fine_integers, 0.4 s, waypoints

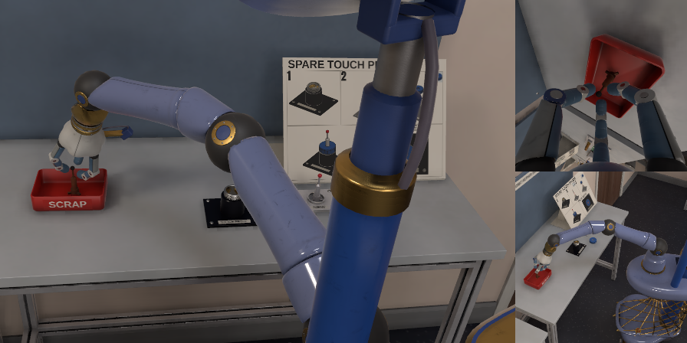R 786 133 78, 43 8 -90, -73 61 -30, 22, tips 0 -18 146, 16 10 146, -16 10 146. Camera -299 423 792, 68 -49 -54, -54 -84 8
78593,13313,7800,-12055,24111,-1677,2156,0,-1838,14578,1631,953,14600,-1643,969,14637

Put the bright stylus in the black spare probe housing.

75772,8234,12466,-12119,24411,-1896,2453,0,-2014,14638,1725,1023,14614,-1737,1035,14651
